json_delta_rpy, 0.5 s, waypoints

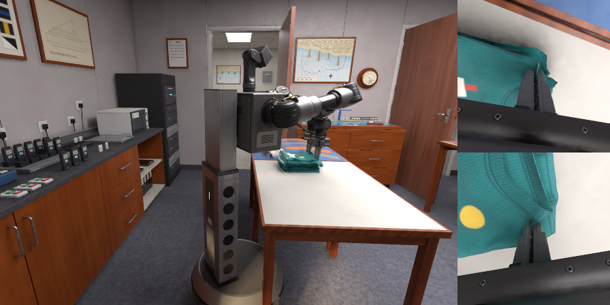R 528 -49 98, 0 6 -100, 91 -41 -3, 2. L 597 87 95, -11 -1 -99, 90 -41 -10, 3. Base. Camera -594 -1030 509, 44 86 -27, 89 -46 0

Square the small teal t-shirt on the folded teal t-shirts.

{"right": {"position": {"x": 2.6, "y": -1.0, "z": 5.0}, "rotation": {"roll": -0.7, "pitch": -1.4, "yaw": -0.3}, "grip": 0.00}, "left": {"position": {"x": 3.0, "y": -1.5, "z": 7.5}, "rotation": {"roll": -1.2, "pitch": -2.5, "yaw": 0.0}, "grip": 0.06}}
